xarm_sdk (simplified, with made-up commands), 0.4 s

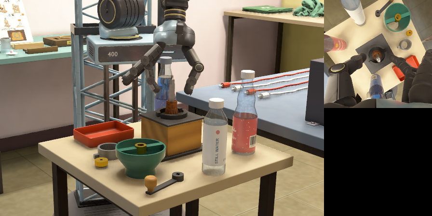R 696 1 990, 33 -13 -93, -22 -97 5, 64, tips 0 -45 176, 30 124 158, 0 43 178, -30 123 159. Camera 2004 -420 1318, -92 28 -27, 28 96 1
arm.set_servo_cartesian([696.2, 1.2, 989.9, 176.7, -20.6, -11.6])
arm.set_gripper_position(358)
arm.move_thumb(0.0, -44.9, 175.8)
arm.move_index(30.3, 124.1, 157.6)
arm.move_middle(0.0, 42.6, 178.0)
arm.move_ring(-30.3, 122.9, 158.6)

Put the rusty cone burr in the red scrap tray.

arm.set_servo_cartesian([696.6, 1.3, 986.3, 176.7, -20.5, -11.6])
arm.set_gripper_position(357)
arm.move_thumb(0.0, -43.6, 175.8)
arm.move_index(30.3, 125.0, 156.8)
arm.move_middle(0.0, 41.3, 178.1)
arm.move_ring(-30.3, 124.9, 156.7)
